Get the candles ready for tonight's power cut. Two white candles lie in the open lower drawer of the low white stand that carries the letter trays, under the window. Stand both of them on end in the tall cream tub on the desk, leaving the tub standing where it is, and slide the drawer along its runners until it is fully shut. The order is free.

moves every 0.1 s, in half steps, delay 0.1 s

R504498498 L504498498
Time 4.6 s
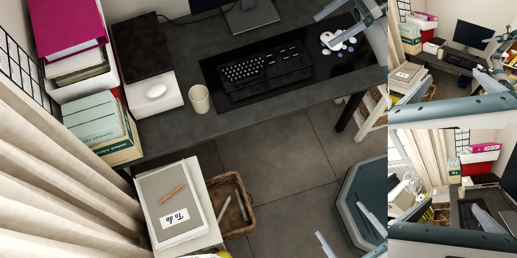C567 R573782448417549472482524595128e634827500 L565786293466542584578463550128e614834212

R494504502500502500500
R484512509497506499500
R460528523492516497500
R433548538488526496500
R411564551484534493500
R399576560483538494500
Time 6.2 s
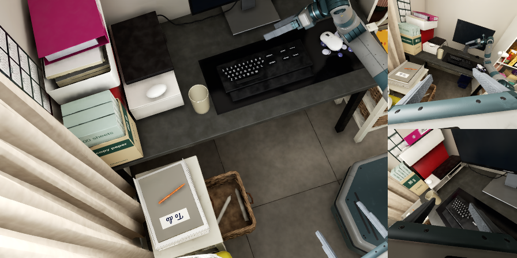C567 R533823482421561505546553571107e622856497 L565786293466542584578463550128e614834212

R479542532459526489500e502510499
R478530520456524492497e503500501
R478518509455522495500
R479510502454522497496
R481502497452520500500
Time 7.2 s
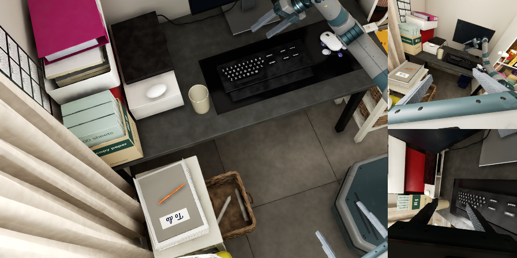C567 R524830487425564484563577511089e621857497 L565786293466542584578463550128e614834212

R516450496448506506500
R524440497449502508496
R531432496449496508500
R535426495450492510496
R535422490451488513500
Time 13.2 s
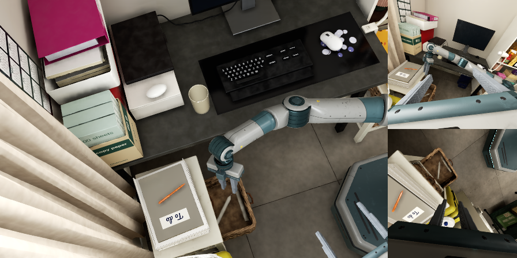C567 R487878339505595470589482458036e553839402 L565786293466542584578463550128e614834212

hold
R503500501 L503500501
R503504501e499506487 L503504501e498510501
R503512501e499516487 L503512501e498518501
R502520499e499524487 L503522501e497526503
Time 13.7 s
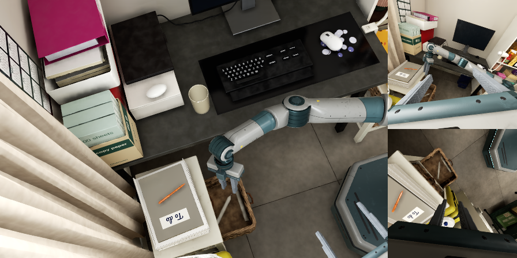C567 R487879339505595470589482458036e553839402 L565786293466542584578463550128e614835212

R502528499e500530489 L503530501e498534501
R503538501e500538489 L503538501e498544501
R503546501e500548489 L503546501e498552501
R503554501e500556489 L502554499e498560501
R503562501e501562491 L502562499e498566501
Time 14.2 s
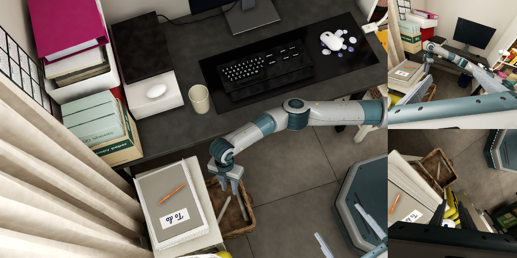C567 R487886339505595471589482458036e553848401 L565794293466542584578463550128e614843212

R504568500e500568494 L503568501e500572500
R503574501e500570494 L503574501e499576498
R503570501e500568494 L503570501e499574498
R503568501e499566492 L503566501e500572500
R503562501e499564492 L503560501e498566501
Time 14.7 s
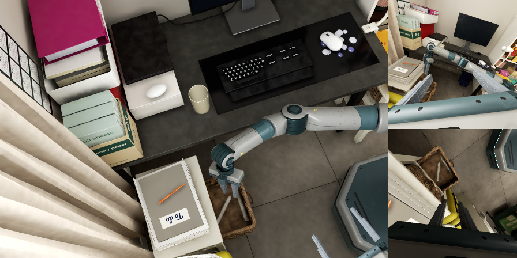C567 R487900339505595471589482458036e553861402 L565808293466542584578463550128e615857211

R503556501e501558491 L503556501e498560501
R503558501e501560491 L501558502e498564501
R503558501e501560491 L503560501e498564501
R503560501e501562491 L503562501e498566501
R503560501e501562491 L503562501e498566501
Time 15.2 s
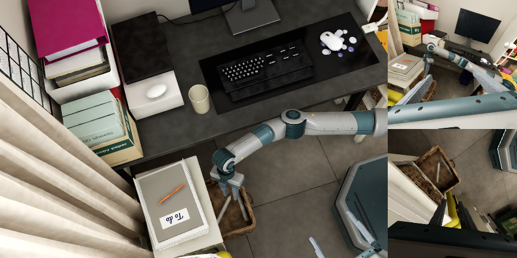C567 R487911339505595470589482458036e553871402 L565818293466542584578463550128e615866211

R502558499e500560489 L503558501e498564501
R502558499e501562491 L503558501e498564501
R502556499e501558491 L500556500e498562501
R503558501e499560492 L501558502e498564501
R503558501e499560492 L501556502e498562501
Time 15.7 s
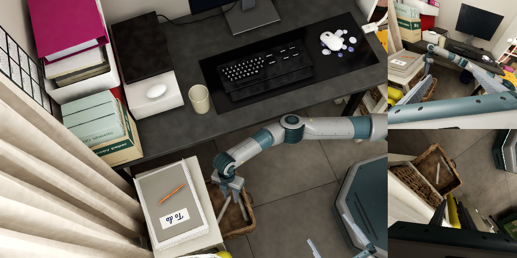C567 R487924339505595470589482458036e553885402 L565832293466541584578463550128e615881211

R503556501e500558494 L503556501e498560501
R503552501e499556492 L503554501e498558501
R503552501e499554492 L502552499e498558501
R503552501e499554492 L502552499e498558501
R503556501e499556492 L502554499e498560501
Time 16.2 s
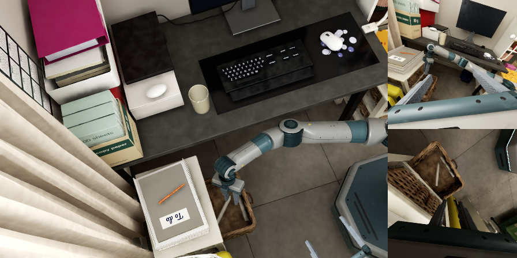C567 R487935339505595470589482458036e553896402 L565843293466542584578463550128e615892211

R503558501e499560492 L503558501e498562501
R503558501e499560492 L503560501e498564501
R503558501e499562492 L503560501e498564501
R502560499e499562492 L503560501e498566501
R502560499e499562492 L503558501e498564501
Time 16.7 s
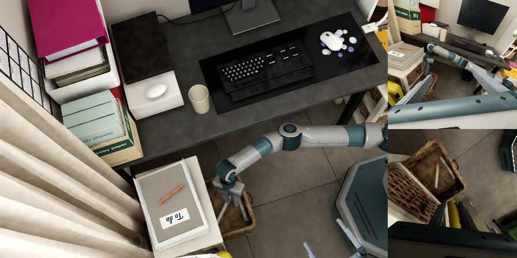C567 R487947339505595471589482458036e553908402 L565855293466542584578463550128e615904211

R502558499e499560492 L501558502e498562501
R503554501e500558494 L501554502e498560501
R503554501e500556494 L501554502e498560501
R501556502e500558494 L502556499e500562500
R501558502e500560494 L502560499e500564500
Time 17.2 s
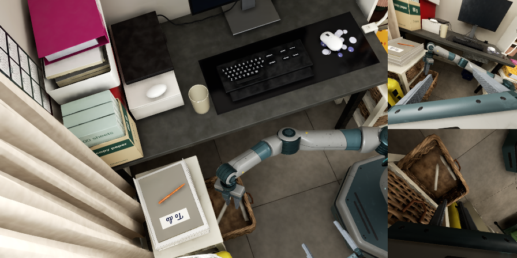C567 R487959339505595470589482458036e553920402 L565866293466541584578463550128e615916211

R501560502e499562492 L502560499e500566500
R502560499e499562492 L503560501e498566501
R502558499e499562492 L503558501e499562503
R502552499e501558491 L501552502e497558503
R503544501e501552491 L501544502e495550504
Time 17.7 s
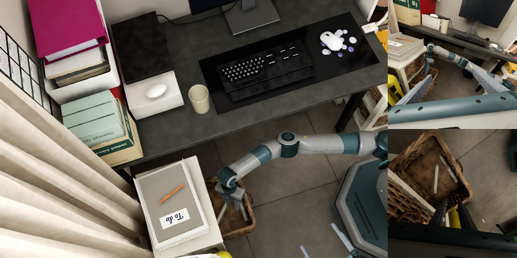C567 R487971339505595470589482458036e553932401 L565879293466542584578463550128e615928211

R503534501e501542491 L501536502e496542502
R503526501e499532492 L502528499e498534501
R500518500 L502520499
hold
hold
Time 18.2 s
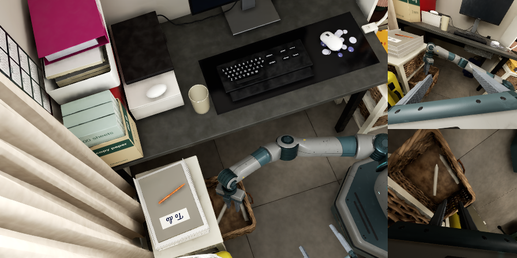C567 R487978339505595470589482458036e553938401 L565885293466542584578463550128e614933212

R503500501
hold
hold
hold
R500510511504500500500
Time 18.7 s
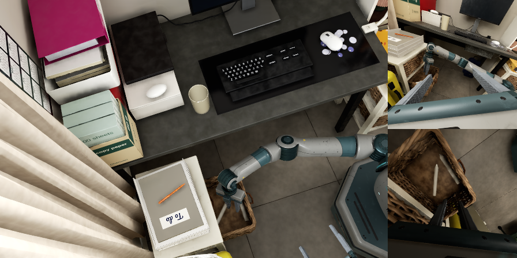C567 R487978339505595470589482458036e553938401 L565886293466542584578463550128e614934212

R497524525508502503500
R494548548515502505500
R491568568520502507500
R490584582525502507500
R489594589527502508500
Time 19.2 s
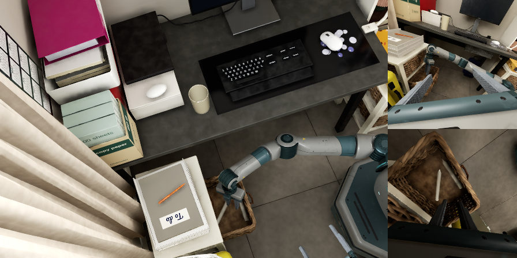C567 R486984345503597477589487456036e553941405 L565886293466542584578463550128e614934212

R487598581525502509500
R485604569522502506500
R483608544515502505500
R481614523
R479616506
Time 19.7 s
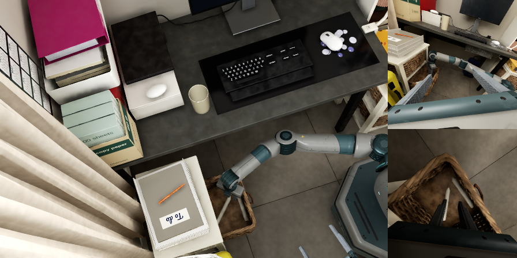C567 R483999360498600493589499454036e554952412 L565886293466542584578463550128e614934212

R480614498
R481602495
R485586495
R488566498
R490548497
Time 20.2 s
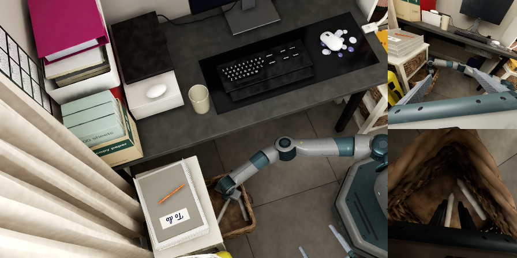C567 R479999360498600494588499453036e555961406 L565886293466542584578463550128e614934212

R495532498
R496520500
R497510499
hold
hold
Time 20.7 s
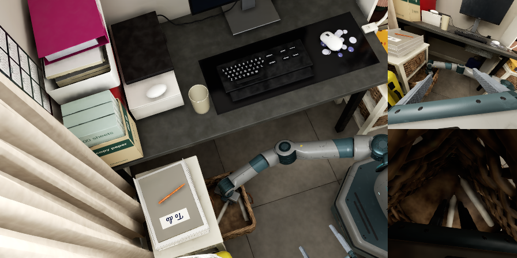C567 R478999360497600494588500453036e555963404 L565886293466542584578463550128e614934212

hold
R502498499500500500464
hold
hold
hold
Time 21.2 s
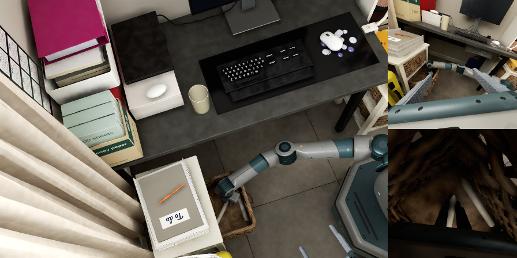C567 R478999360497600494588500453019e555963404 L565886293466542584578463550128e614934212

hold
hold
R504484500
R507466501
R512434504
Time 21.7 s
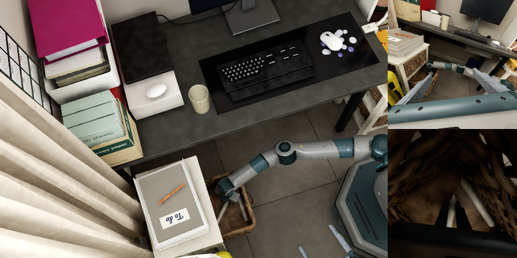C567 R478999360497600494588500453019e555963404 L565886293466542584578463550128e614934212

R517406506
R522388506
R525380507
R527376508
R529372508
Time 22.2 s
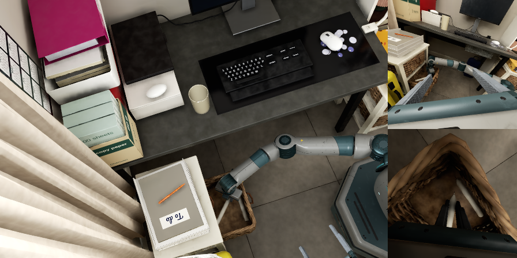C567 R482999360497600494588500453019e554953412 L565886293466542584578463550128e614934212

R526366505500500500500
R522362500501498502500
R517362482500492506500
R514364464499484513500
R513368441499476518500
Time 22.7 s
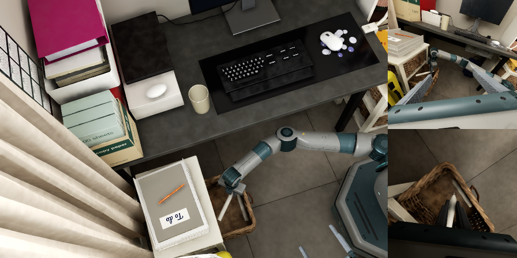C567 R486988360495600494589502455019e554941414 L565886293466542584578463550128e614934212

R511374426501472523500
R512382413503468524500
R512388407506466526500
R512400409505466524500
R513414415506468521500
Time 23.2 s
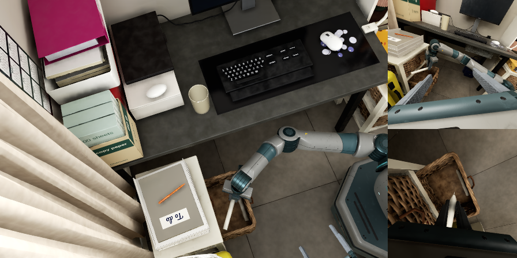C567 R488964345481598494595517474019e555928406 L565886293466542584578463550128e614934212

R511436433505474517500
R511454452503482512500
R507474474
hold
R502494495501498502500
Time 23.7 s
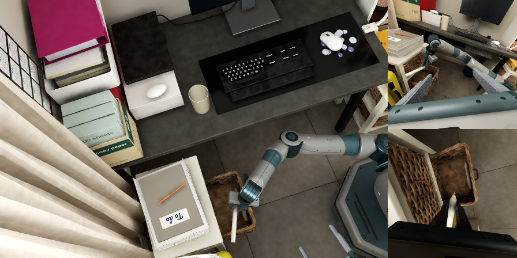C567 R490954333473596493596526489019e555923400 L565886293466542584578463550128e614934212

R500496500
hold
hold
R501496502 L501494502
R503488501e498494496 L501486502e498492501
